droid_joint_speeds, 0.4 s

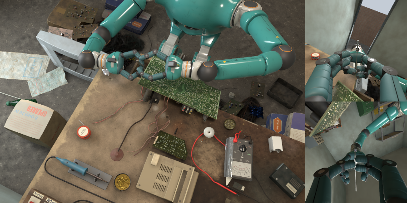R joints 96 49 -9 84 137 -74 -125, 587 -54 893, -22 97 11, -93 -24 28, 0, tips 0 -10 129, 12 6 130, -12 4 130. L joints -29 145 90 94 -2 21 -140, 605 -51 936, 24 -97 -8, -92 -25 31, 28, tips 0 23 146, 12 -22 147, -12 -22 147. Torso joints 124. Camera 1040 192 1766, -35 -16 -92, -41 91 -1

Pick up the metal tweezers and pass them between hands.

[0.01, -0.01, -0.01, 0.02, -0.02, 0.02, 0.01, 1.00, 0.000, 0.000, 0.000, 0.000, 0.000, 0.000, 0.000, 0.000, 0.000, 0.00, 0.00, 0.00, 0.00, 0.00, 0.00, 0.00, 0.77, 0.000, 0.000, 0.000, 0.000, 0.000, 0.000, 0.000, 0.000, 0.000, 0.000]
